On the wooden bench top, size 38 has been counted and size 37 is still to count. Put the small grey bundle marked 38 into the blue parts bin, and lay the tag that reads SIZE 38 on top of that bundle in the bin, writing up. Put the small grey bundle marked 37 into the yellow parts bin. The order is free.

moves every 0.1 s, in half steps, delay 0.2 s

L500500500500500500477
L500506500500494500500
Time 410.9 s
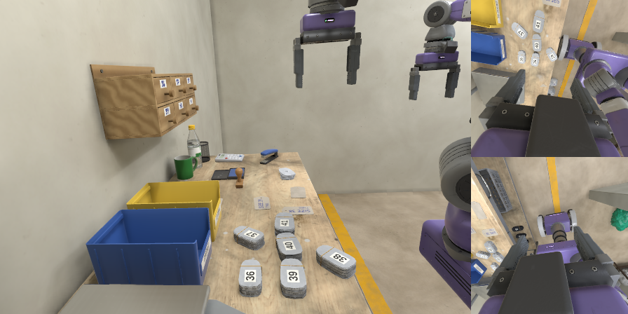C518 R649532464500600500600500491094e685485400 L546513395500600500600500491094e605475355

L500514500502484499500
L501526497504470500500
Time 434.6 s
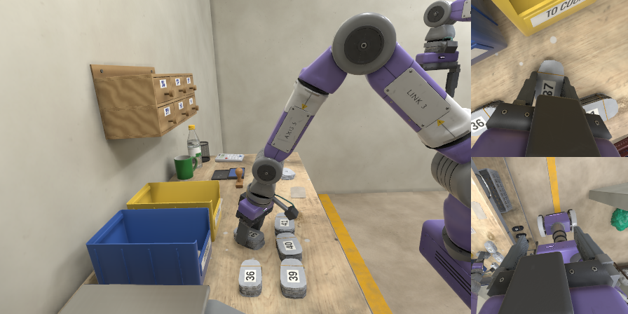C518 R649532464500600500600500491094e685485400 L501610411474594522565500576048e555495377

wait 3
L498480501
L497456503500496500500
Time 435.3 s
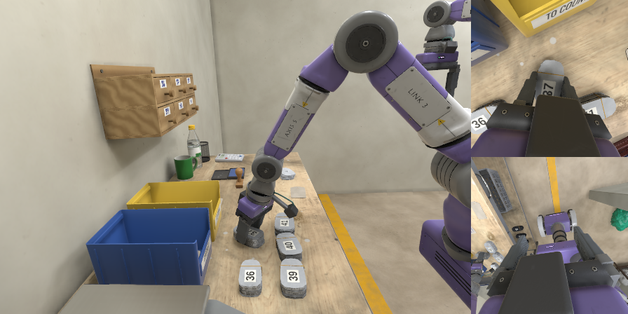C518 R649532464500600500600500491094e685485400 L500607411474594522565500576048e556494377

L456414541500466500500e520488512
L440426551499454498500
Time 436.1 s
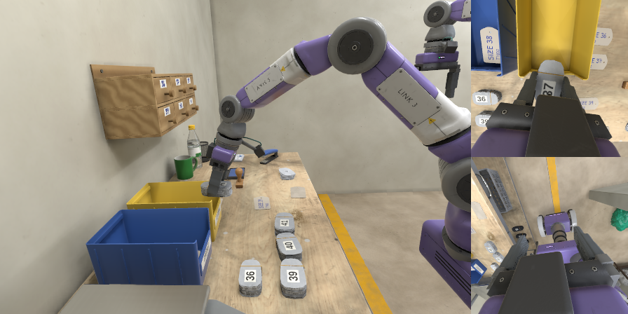C518 R649532464500600500600500491094e685485399 L479579427467594506518500598048e558494387

L485492506501494502500
hold
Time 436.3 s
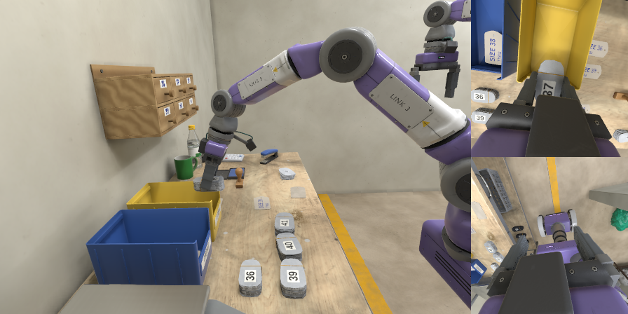C518 R649532464500600500600500491094e685485399 L474576429466594503510500600048e555498390

hold
hold
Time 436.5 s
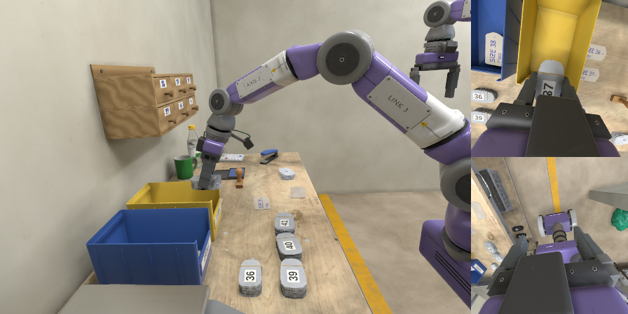C518 R649532464500600500600500491094e685485399 L473576430466594503508500600048e555499391

L489512500
L477530500
L463556504
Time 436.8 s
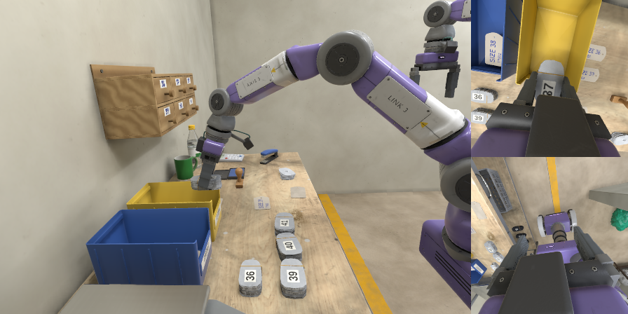C518 R649532464500600500600500491094e685485400 L473576430466594503508500600048e554499391

L456574504
L461590504
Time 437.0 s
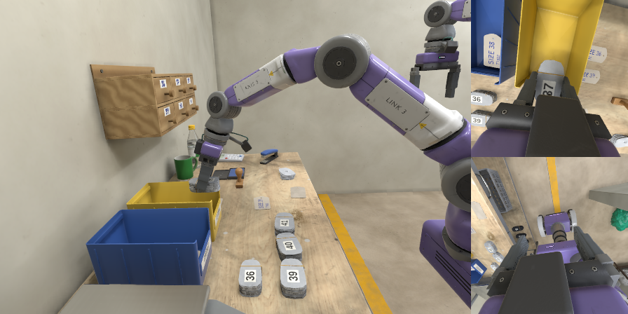C518 R649532464500600500600500491094e685485400 L471579430466594503508500600048e552502392

L471594503
L484586502
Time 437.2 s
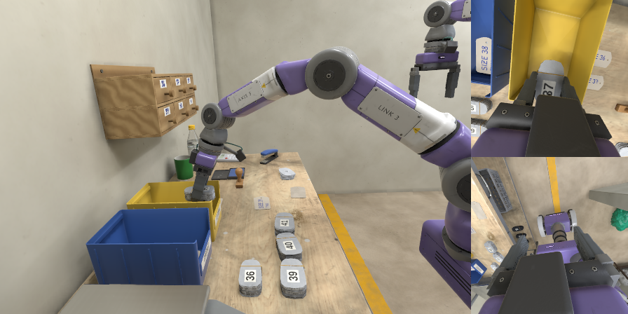C518 R649532464500600500600500491094e685485399 L466587430466594503508500600048e548508394

L491568499
L497548499
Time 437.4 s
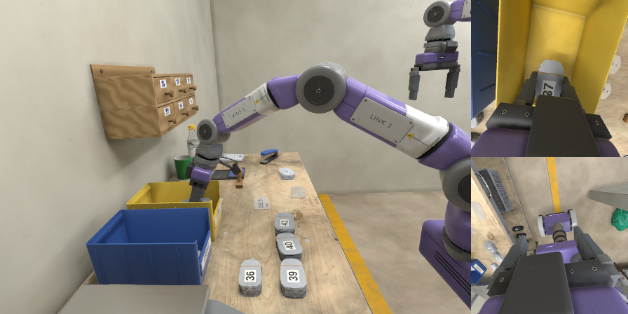C518 R649532464500600500600500491094e685485399 L463597430466594503508500600048e544514396

L500530500500498500523
L500516500
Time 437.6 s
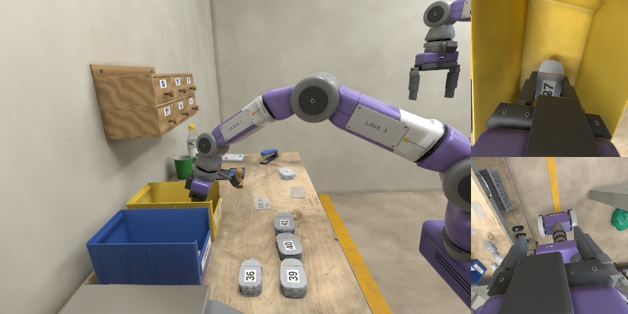C518 R649532464500600500600500491094e685485399 L462605430466594503509500600048e542519397

hold
hold
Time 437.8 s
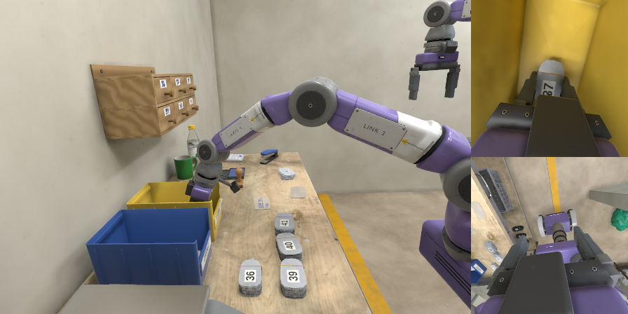C518 R649532464500600500600500491094e685485400 L462608430466594502508500600048e542521398

hold
hold
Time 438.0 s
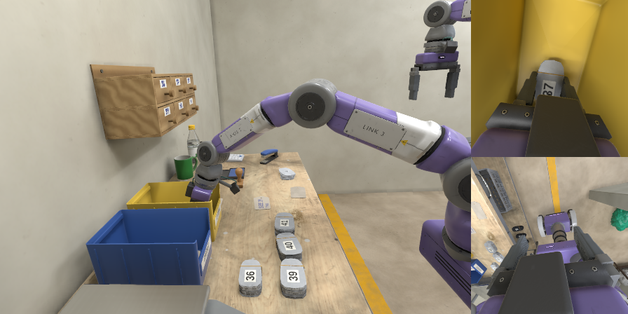C518 R649532464500600500600500491094e685485400 L461609430466594502508500600055e541521398

hold
hold
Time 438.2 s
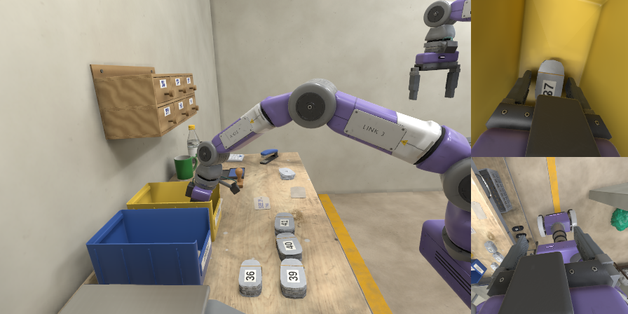C518 R649532464500600500600500491094e685485400 L461609430466594502508500600071e541521398

L503482501
L506460500
L521432498
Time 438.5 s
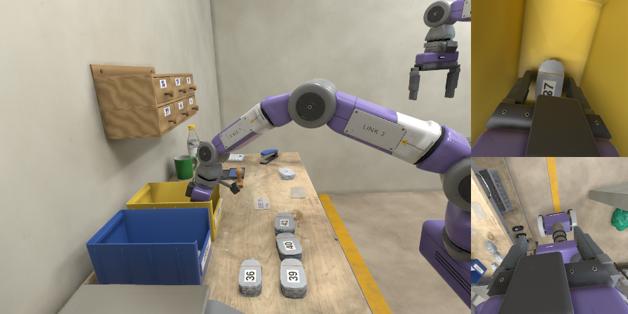C518 R649532464500600500600500491094e685485400 L461609430466594502508500600071e541521398

L537416496
L554408496
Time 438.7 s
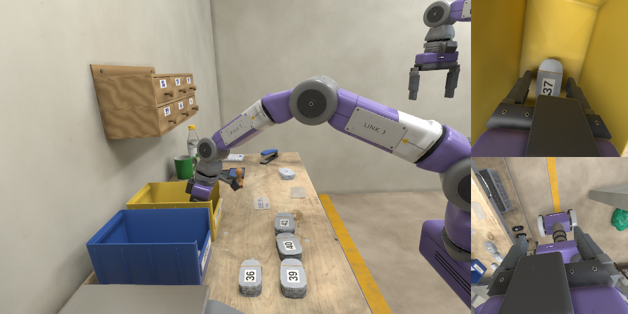C518 R649532464500600500600500491094e685485400 L462605430466594502508500600071e543518398

L569410495
L579418493
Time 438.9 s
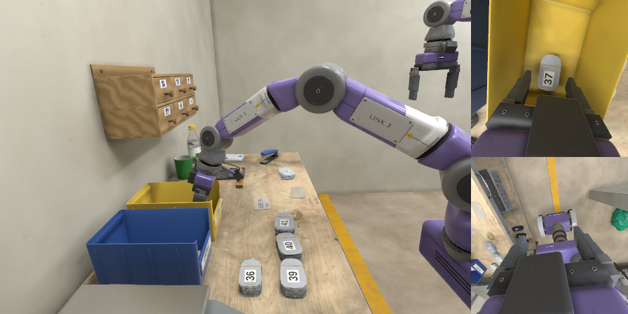C518 R649532464500600500600500491094e685485400 L466596430466594503508500600071e546511396

L581428493
L573442494
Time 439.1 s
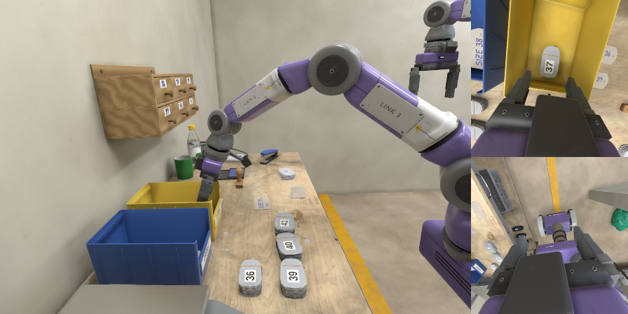C518 R649532464500600500600500491094e685485400 L473586430466594503508500600071e553502393

L560454494
L540468498
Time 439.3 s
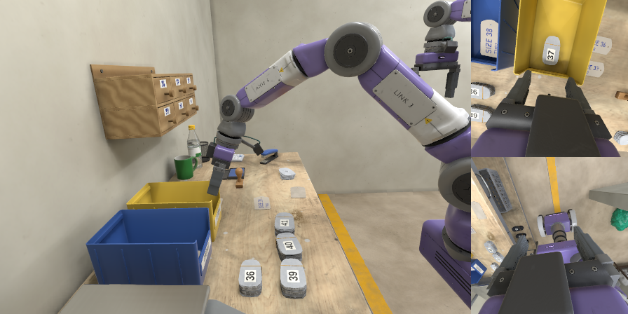C518 R649532464500600500600500491094e685485400 L482578429466594503508500600071e560494389

L523478500
L511488500
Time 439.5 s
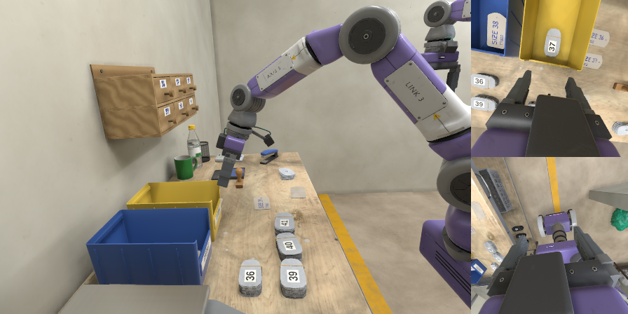C518 R649532464500600500600500491094e685485400 L488573428466594503508500600071e565489386

L504496500
hold
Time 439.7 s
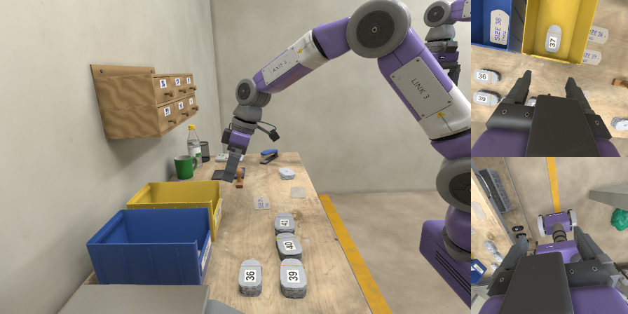C518 R649532464500600500600500491094e685485400 L491571428466594502508500600071e567488384

hold
hold
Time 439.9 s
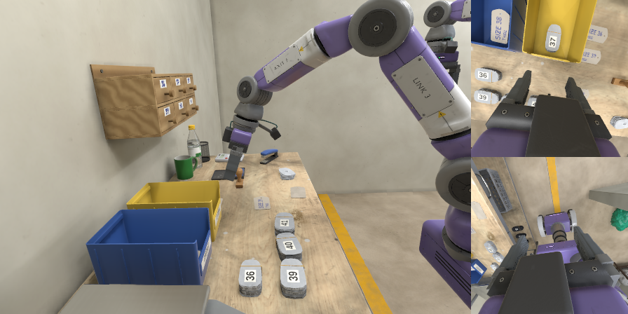C518 R649532464500600500600500491094e685485400 L491570428466594502508500600071e567487384

hold
hold
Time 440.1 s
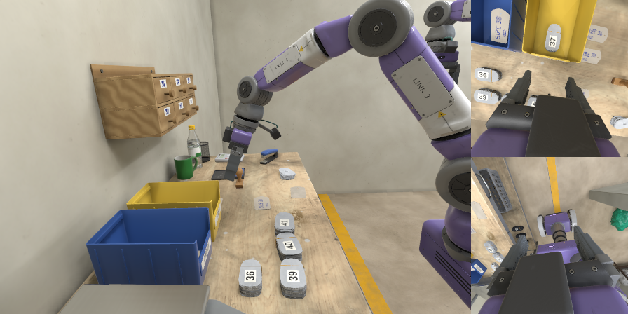C518 R649532464500600500600500491094e685485400 L492570428466594502508500600071e567487384

hold
hold
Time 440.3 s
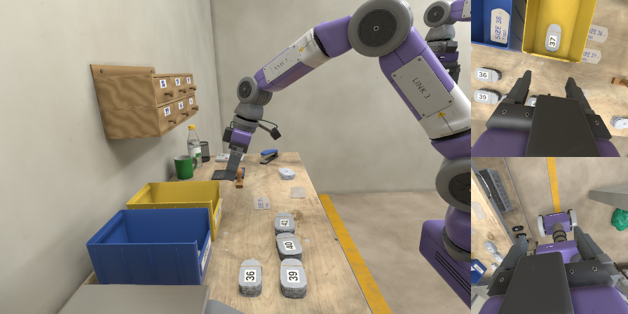C518 R649532464500600500600500491094e685485400 L492570428466594502508500600071e567487384

hold
hold
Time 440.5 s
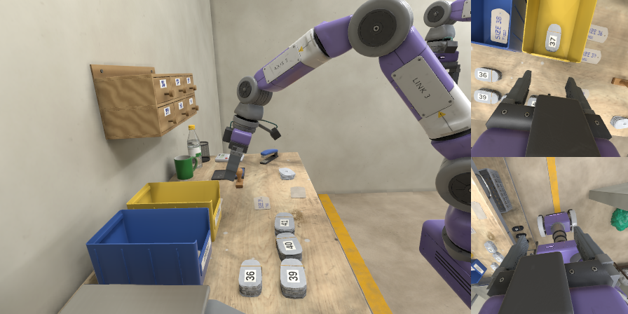C518 R649532464500600500600500491094e685485400 L492570428466594502508500600071e567487384

done
